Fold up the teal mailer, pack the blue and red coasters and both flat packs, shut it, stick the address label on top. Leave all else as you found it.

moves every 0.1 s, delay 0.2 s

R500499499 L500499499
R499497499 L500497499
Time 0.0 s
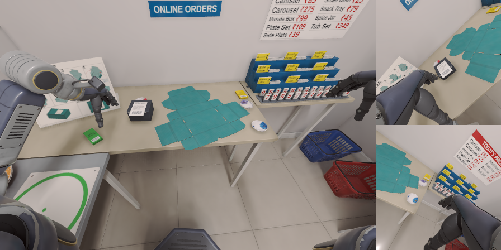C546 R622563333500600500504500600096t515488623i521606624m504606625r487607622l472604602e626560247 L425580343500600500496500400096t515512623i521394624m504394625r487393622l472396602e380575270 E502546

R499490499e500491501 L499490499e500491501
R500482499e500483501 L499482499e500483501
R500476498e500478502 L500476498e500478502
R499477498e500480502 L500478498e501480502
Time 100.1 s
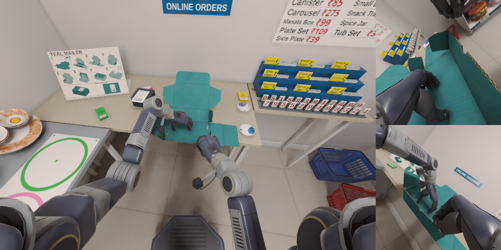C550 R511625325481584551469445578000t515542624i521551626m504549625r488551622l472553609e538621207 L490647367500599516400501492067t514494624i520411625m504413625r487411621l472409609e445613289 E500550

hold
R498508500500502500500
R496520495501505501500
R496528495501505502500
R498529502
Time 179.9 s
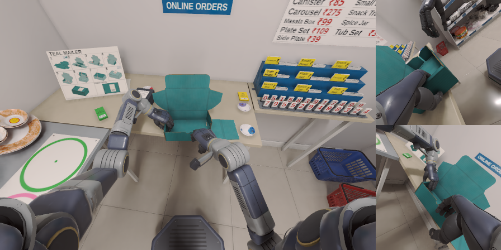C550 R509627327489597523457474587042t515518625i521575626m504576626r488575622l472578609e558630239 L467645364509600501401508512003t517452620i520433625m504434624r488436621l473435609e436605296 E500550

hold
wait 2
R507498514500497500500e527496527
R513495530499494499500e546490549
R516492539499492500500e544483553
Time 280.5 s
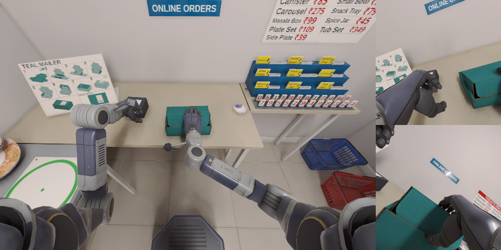C550 R500622360499570571498429570069t515505624i521590625m504590625r488589622l473588609e571622270 L446606352530592523523517404031t515476625i521430625m504430625r487429621l473428609e426623265 E500550

R499497498482500500500t500501500i500496500m500497500e496487525
R499499497483500500500t500497500i500501500m500502500r500502500l500504499
R499503495487500500500t500496500
R500507494490500500500m500503500
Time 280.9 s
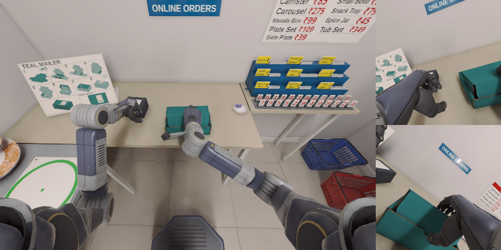C550 R500621359499585552498448585066t515508624i520589625m504589625r488588622l473588610e569618278 L446606351530592523523517404031t515476625i521430625m504430625r487429621l473428609e426623265 E500550

R500510493492500500500i501499500
R500511494494500500500
R500511495495500500500m500499500
R501510495496500500500i501497501m500498500
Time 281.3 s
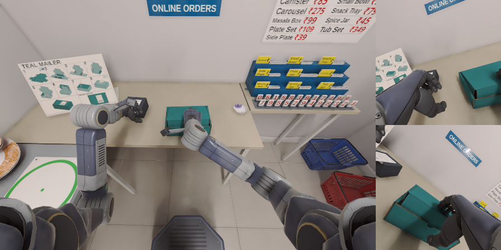C550 R500624356499593537498463593074t515504624i521592625m504594625r488590622l473591609e568616282 L446606351530592523523517404031t515476625i521430625m504430625r487429621l473428609e426623265 E500550

R501510496496499500500
R500509497i500496501m500497501
R500507498499500500500m500496500
R501506499m500496500
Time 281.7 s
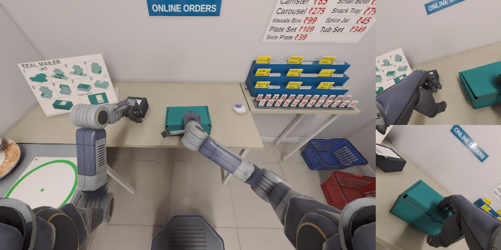C550 R500629354499595531498469595074t515504624i521591626m504594625r488590622l473591609e567617280 L446606351530592523523517404031t515476625i521430625m504430625r487429621l473428609e426623265 E500550

R501506499i500498500
R501505499
Rm500497500
hold
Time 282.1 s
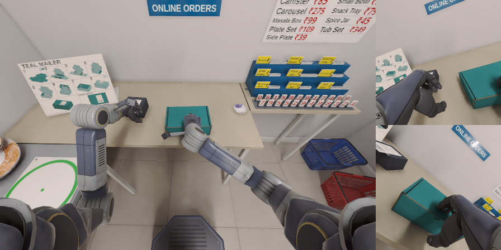C550 R500632354499595531498469595072t515504624i521589626m504592625r488590622l473591609e568617279 L446606351530592523523517404031t515476625i521430625m504430625r487429621l473428609e426623265 E500550

Ri499499499
Ri499500499
hold
Ri500501500
L501499498
Rm500496501
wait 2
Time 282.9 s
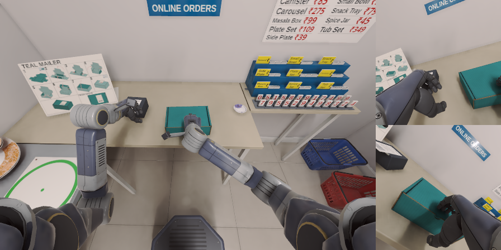C550 R500632354499595531498469595072t515504624i521589625m504592625r488590622l473591609e568618279 L446606351530592523523517404031t515476625i521430625m504430625r487429621l473428609e426623265 E500550

R505485506499498500500t500508500i500490501m500491500r500492500l500491501e505491512
R511471513499496500500t500512500i500488500m500488499r500488500l500489501
R519473513499491500500i500495500m500493499l499496500
R525484509499485499500t500504500i500497500m500495500l499498499
R528490508499484499500t500499500m500500501
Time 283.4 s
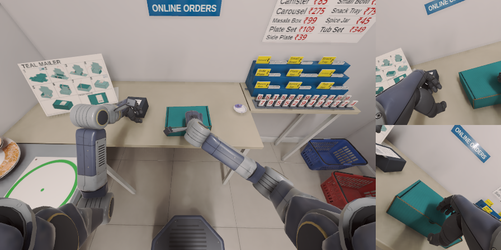C550 R502626357499595530495470595057t515510624i521581626m504583625r488583622l473582610e570615283 L446606351530592523523517404031t515476625i521430625m504430625r487429621l473428609e426623265 E500550

R528491508499484500500t500506500i500494500m500498500l500498500
R527491508498483500500t500502500i500499500m500498500e529488495
R527492508498483499500t500507499i500496499m500496499e528484498
R526492508498484499500t500498500i500502500m500499500e526483499
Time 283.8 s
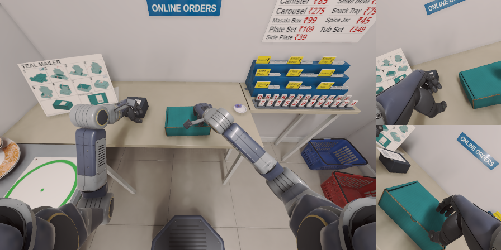C550 R513621361493596528472472592048t515515624i521577626m504580626r488579622l472580609e581612279 L446605351530592523523517404031t515476625i521430625m504430625r487429621l473428609e426623265 E500550

R526491507499484500500
R526491507499483500500
R526492508498483500500t500499500
R526492508498484500500 L500499499
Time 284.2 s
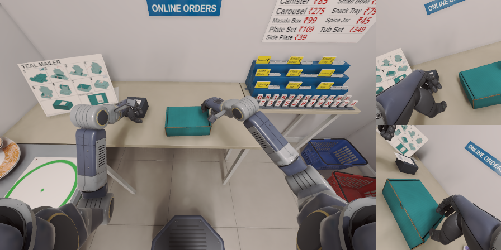C550 R525617365488597523450474582045t515517624i521577625m504577625r488578622l473580609e592605278 L446606351530592523523517404031t515476625i521430625m504430625r487429621l473428609e426623265 E500550

R524492507499485500500
R514494503500490500500
R504497500
hold
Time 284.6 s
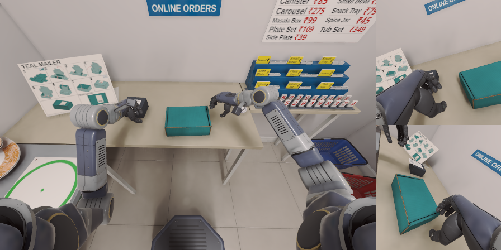C550 R536614369483597517431476568047t515516624i521578625m504578625r488578622l473580609e598598280 L446606351530592523523517404031t515476625i521430625m504430625r487429621l473428609e426623265 E500550

hold
hold
hold
R499499498
hold
